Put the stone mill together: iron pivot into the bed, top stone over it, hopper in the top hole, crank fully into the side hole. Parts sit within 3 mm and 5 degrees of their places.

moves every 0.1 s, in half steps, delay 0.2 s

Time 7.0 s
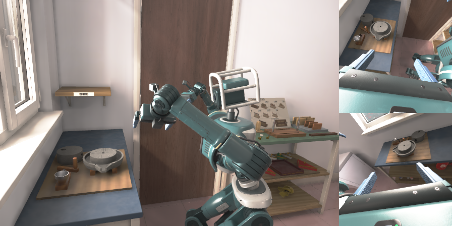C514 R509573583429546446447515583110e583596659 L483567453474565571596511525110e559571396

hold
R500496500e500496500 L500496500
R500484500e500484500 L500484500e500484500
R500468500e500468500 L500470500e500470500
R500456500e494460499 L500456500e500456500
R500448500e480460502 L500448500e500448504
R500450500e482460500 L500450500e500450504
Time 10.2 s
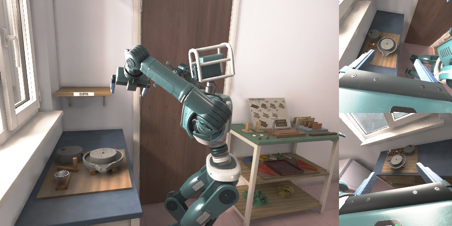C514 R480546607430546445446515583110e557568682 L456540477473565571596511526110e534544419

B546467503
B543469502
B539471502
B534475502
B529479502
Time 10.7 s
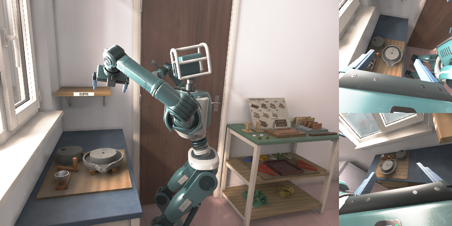C514 R456546627430546445445516582110e531568703 L433540496473565571596511527110e512544439

B522484501
B514490500
B506495500
hold
hold
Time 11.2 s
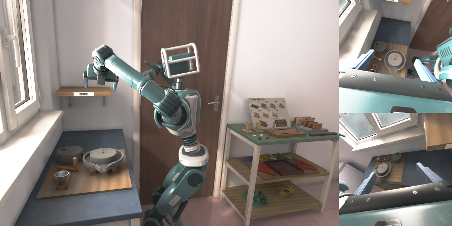C514 R444546637431546444444516582110e517568714 L421540506473565571596511527110e499544451

hold
hold
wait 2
E502504
E510524
E523555
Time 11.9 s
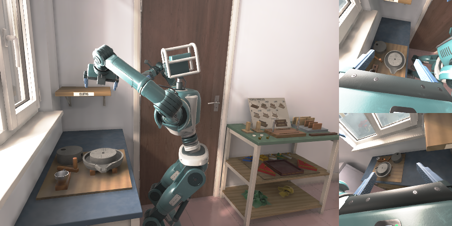C514 R444546637431546444444515582110e517568714 L422540506472565571596511527110e499544451

E536586
E543604
E543602
E534580
hold
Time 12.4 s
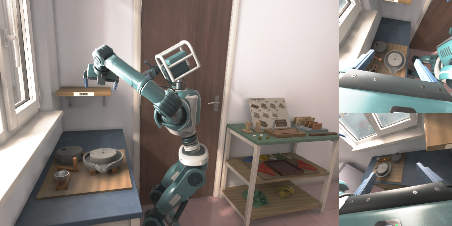C514 R444546637431546444444515582110e517568715 L422540506472565571596511527110e499544451

hold
hold
hold
hold
hold
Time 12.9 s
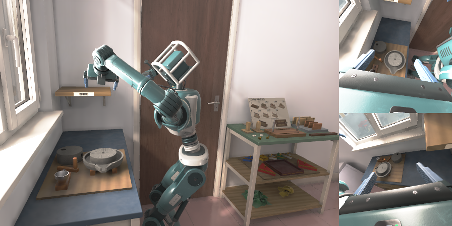C514 R444546637431546444444515582110e517568715 L422540506472565571596511527110e499544451

hold
L497522501500490500460
L494546504501478498460
L490570505503466497460
L486586508503458497460
L484590513501458498460e440660490
L480586512501458498460e435650507
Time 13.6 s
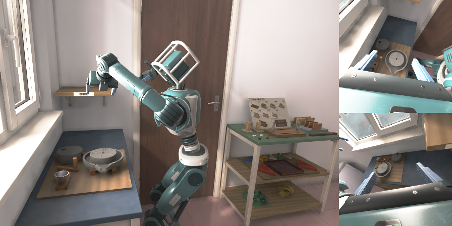C514 R444546637431546444444515582110e517568715 L421549507463565566590510542091e500554448

L474588505503456497460e459626518
L473596503503452497466
L471600502501448496500
L467600502501448496500
L461600500501448496500
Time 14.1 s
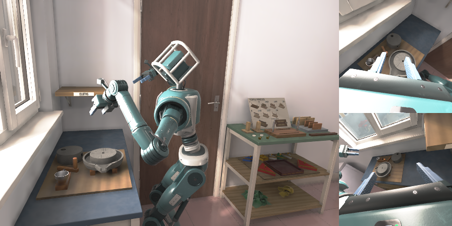C514 R444546637431546444444515582110e517568715 L415574509440564548566507575046e488592449

L460598499503448497500
L458596497503450499500e488510508
L453594493501450498500e468528518
L448592491503448497500
L444590489503448497500
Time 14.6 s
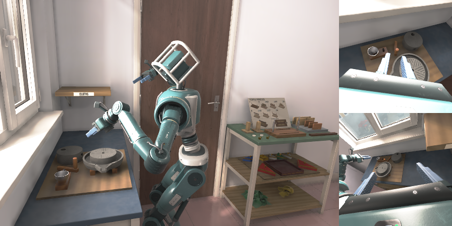C514 R444546637431546444444515582110e517568715 L405601510426565516524503597030e490600451

L442588489503450499500
L441584486501450498500
L446574484501454496500e451534550
L453558482501462496500e449484515
L463542479500472500500e461464496
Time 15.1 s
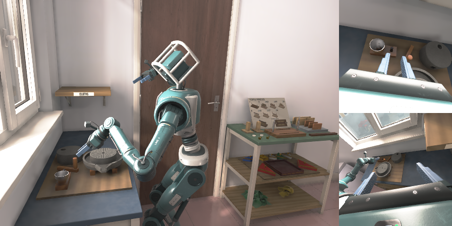C514 R444546637431546444445515582110e517568715 L390625507428567483477500597030e476617466

L475528482500484500500e478476496
L485516490e493490497
Le498498499
L499502497500500500500
L502500501
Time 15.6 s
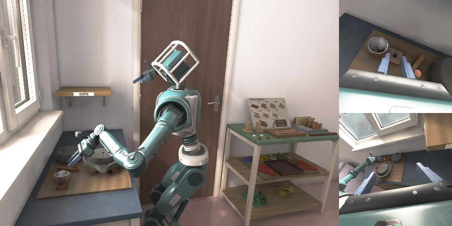C514 R444546637431546444444515582110e517568715 L381636503434568468456500590030e468613467

hold
L500500500
hold
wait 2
L494508500
L487516499
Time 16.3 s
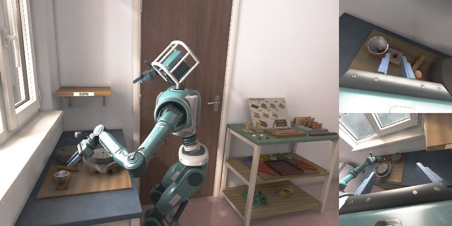C514 R444546637431546444444515582110e517568715 L381636503434568468456500590030e468613467

L482522495e494494500
L478526491502502501500e495490496
L475524488e496494499
L478522490e493496502
L484516492e495498502
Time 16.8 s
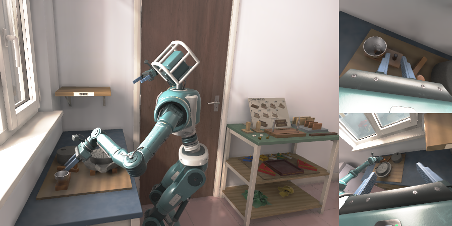C514 R444546637431546444444515582110e517568715 L377640502434568468457500590030e467613468

L491510496e497500503
L496504499e497498501
L500500500500500500500
L500500500
L500500500500500500470
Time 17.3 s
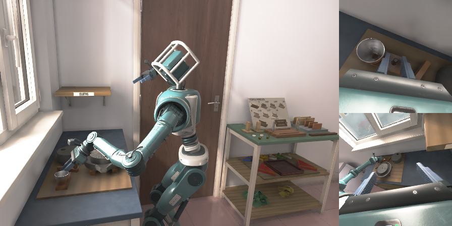C514 R444546637431546444444515582110e517568715 L373644501434568469457499590030e466612468

hold
hold
hold
hold
hold
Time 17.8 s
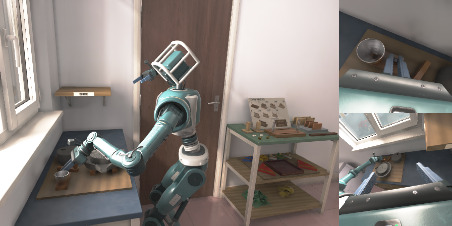C514 R444546637431546444444515582110e517568715 L373644500434568469457499590011e466612468

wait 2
L500486500
L500472500
L501462503
L502458505
L510448519
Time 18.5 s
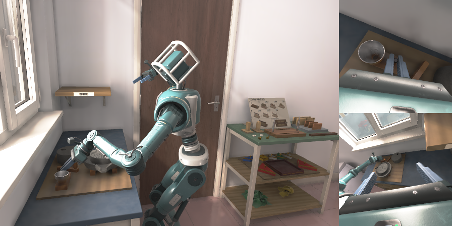C514 R444546637431546444444515582110e517568715 L373641501434568469457499590010e465611468

L519440535
L528440556e468486516
L537444572e458470516
L547456578e453460516
L557466580e453460521
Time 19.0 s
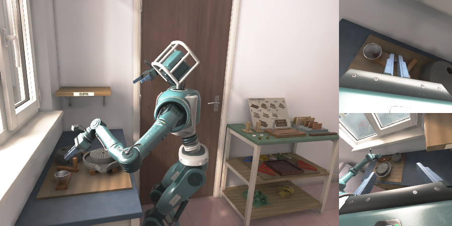C514 R444546637431546444444515582110e517568715 L377627508434568469457499590010e460608469

L568478575e457460522
L575488567e461462524
L581496557e466464521
L583500545e467450519
L576508531e470434512
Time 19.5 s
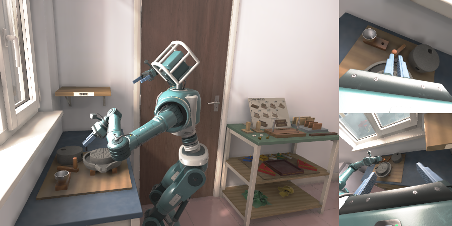C514 R444546637431546444444515582110e517569715 L394618528433568469457499590010e449598474

L557514518e477440510
L533520508e487464506
L512522502e496488505
L504514501e499498504
Le499500502
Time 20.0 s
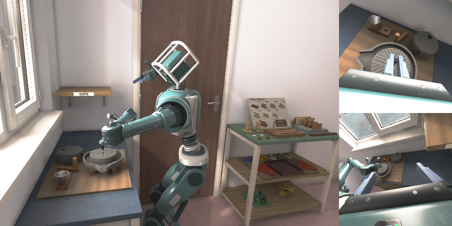C514 R444546637431546444444515582110e517569715 L411621536433568469457499590010e442584478

L500500500500500500500
hold
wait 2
L500504500
L500506500499500502500e497490501
L500512500e496488505
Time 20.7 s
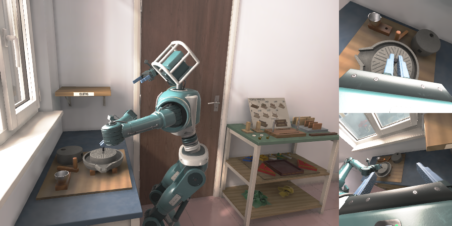C514 R444546637431546444444515582110e517569715 L411622536434568469457499590010e442584478

L500516500e497490503
L501520498e499496502
L501522498e499496502
L500522500e497496501
L500518500e497494503
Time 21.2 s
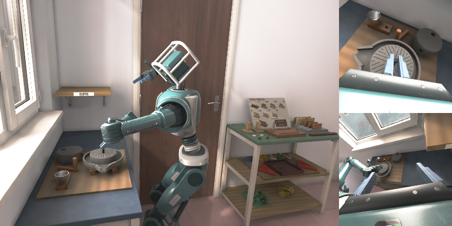C514 R444546637431546444444515582110e516569715 L411626536433567469457499590011e441582478

L500512500e496490505
L500506500e497490503
L500502500e499496504
Le500498500
hold
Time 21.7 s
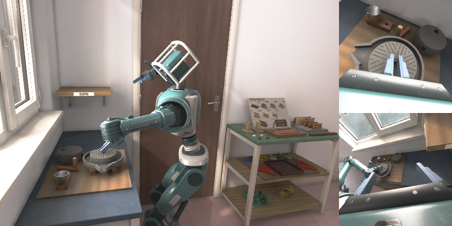C514 R444546637431546444444515582110e517568715 L411630536433567469457499590010e440580479

hold
L500500500500500500519
hold
hold
hold
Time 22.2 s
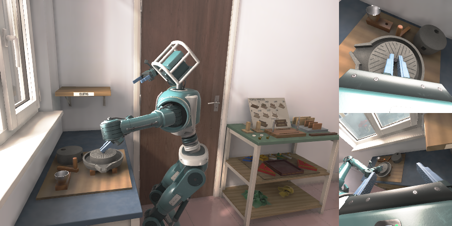C514 R444546637431546444444515582110e517568715 L411630536433568469457499590016e440580479

L502498501
L509492504e494486510
L518482509e487468517
L524476511e485462522
L525476512e488464521
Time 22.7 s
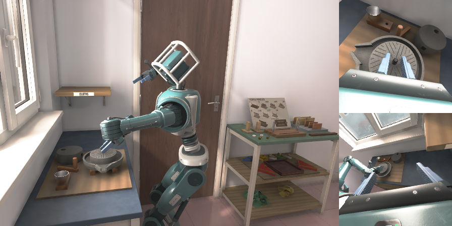C514 R444546637431546444444515582110e517568715 L412630536433567469457499590029e440579480

L522478510e489470524
L518482509e491478518
L511490504e496486511
Le499494502
hold
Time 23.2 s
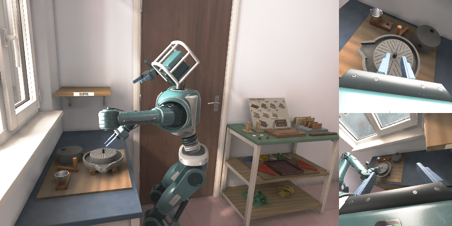C514 R444546637431546444444515582110e517568715 L418624539433567469457499590029e437570485

hold
L483496511495512496540e501480503
L467492519493524491540e506456496
L451494526489536483540e512456485
L439496530486546480540e516468480
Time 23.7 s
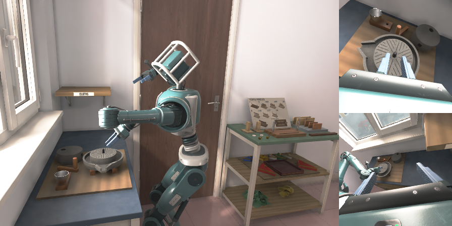C514 R444546637431546444444515582110e517568715 L417623540433568470460501592035e437568485

L430500531485554477540e517488479
L430502531485556477540
L434504528485556477537
L437502525485558477500
L440504522485558477500
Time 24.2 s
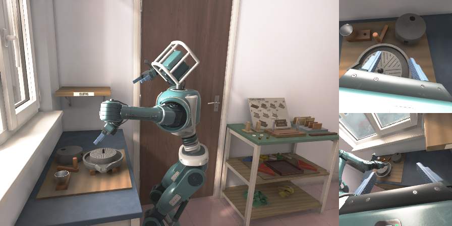C514 R444546637431546444444515582110e517568715 L401622548438578489504517598080e440561481

L442504518485558477500
L442506516483558476500
L446506513483558476500
L449508510485558477500
L450510507485558477500
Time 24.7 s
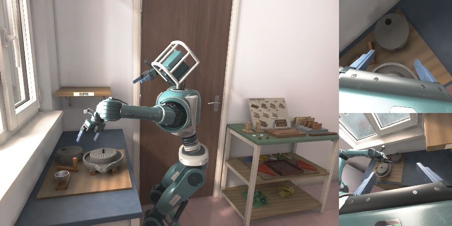C514 R444546637431546444444515582110e517568715 L384624553456590505557524579108e439559483

L452512503483558478500
L452514501483558478500
L457520501484556479500
L462526498484554479500
L473530498486548482500
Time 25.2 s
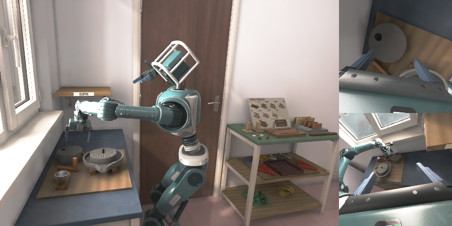C514 R444546637431546444445515582110e517568715 L371627555481598508593515534108e432563496

L485530499489540485500
L495528496493526491500
L499524497495512496500
hold
L498504499
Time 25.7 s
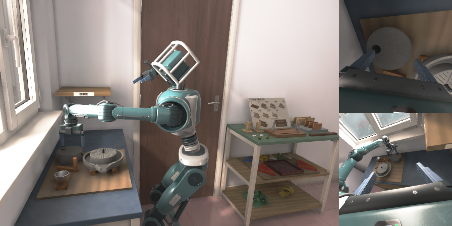C514 R444546637431546444444515582110e517568715 L365634555500600501600500494108e427570513

hold
hold
hold
L500504500
L500510500
L500518500
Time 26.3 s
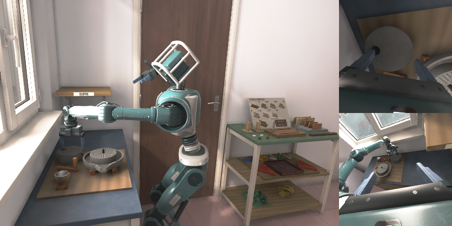C514 R444546637431546444444515582110e517568715 L365636555500600500600500493108e427571514

L499524502498500499500
L499530502
L500532500
L499530497
L498522499
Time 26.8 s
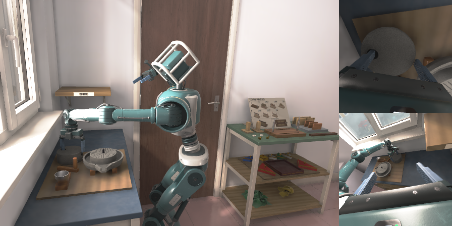C514 R444546637431546444444515582110e517568715 L365642555500600499600500493108e427574515

L500514500
L502508501
L500504500
hold
hold
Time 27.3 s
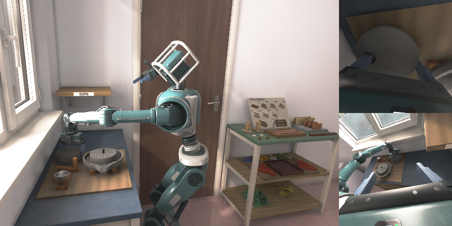C514 R444546637431546444444515582110e517568715 L365647555500600499600500493108e427577516

L500500500500500500491
hold
hold
hold
hold
hold
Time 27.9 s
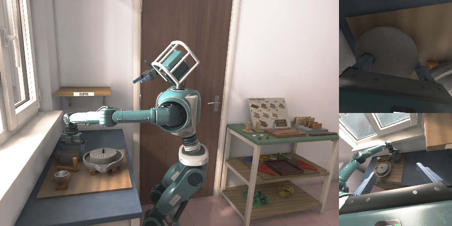C514 R444546637431546444444515582110e517568715 L365647555500600499600500492102e427577516

L499496497500500500460
L499494497
L498484499
L499474497
L498464499500496500500
L497456501499492502500
L498450506500488504500
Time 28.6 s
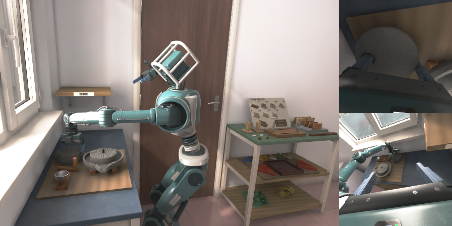C514 R444546637431546444444516582110e517569715 L365647555501600499600499492102e427577515

L501450503500484504500
L505448498500476504500
L510442497500472504500
L515438495500468504500
L519436495500466504500e508452467
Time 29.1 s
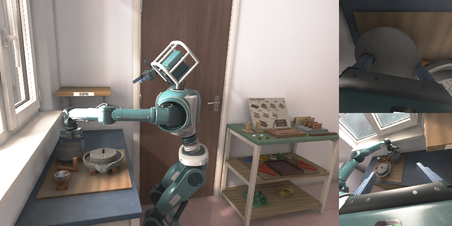C514 R444546637431546444444516582110e517569715 L365639554502600499600498507102e427573514

L524440492499464504500e511454466
L526442493499464504500
L529444492499466504500
L531446491499466504500
L534450489499464504500
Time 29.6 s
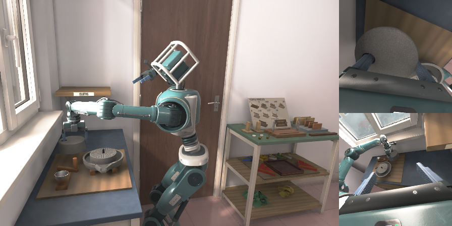C514 R444546637431546444444516582110e517569715 L371628552502600499592499539102e429564506

L537454488499464504500
L537456488499466504500
L537458488499466504500
L537460488497464503500
L538462489497464503500
